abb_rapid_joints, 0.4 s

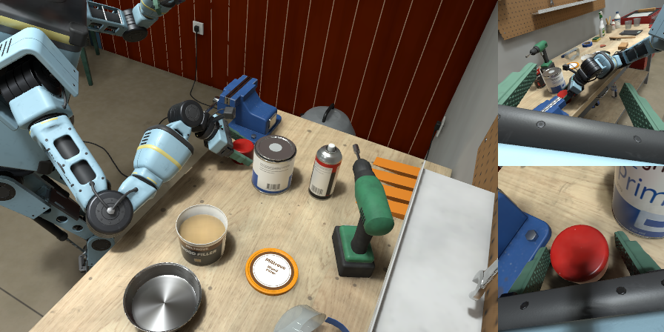R joints 50 49 -31 125 -160 79 52, 550 -305 927, 76 -7 -64, -11 -99 -2, 85. L joints 78 30 -24 114 -66 64 -50, 435 49 1221, -7 -100 -7, -91 9 -40, 110. Torso joints 427. Camera 275 -1130 1658, 25 70 -67, 96 -29 5
T_ROB_R: MoveAbsJ [50.4,49.3,-31.1,124.8,-159.5,79.3,52.2], vmax, fine, tool0;
T_ROB_R: g_MoveTo 85.0;
T_ROB_L: MoveAbsJ [77.6,29.9,-24.0,114.0,-66.3,63.8,-50.1], vmax, fine, tool0;
T_ROB_L: g_MoveTo 110.0;
Set_torso [427.0];

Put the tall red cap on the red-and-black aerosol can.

T_ROB_R: MoveAbsJ [50.3,49.3,-31.1,124.7,-159.6,79.2,52.2], vmax, fine, tool0;
T_ROB_R: g_MoveTo 81.0;
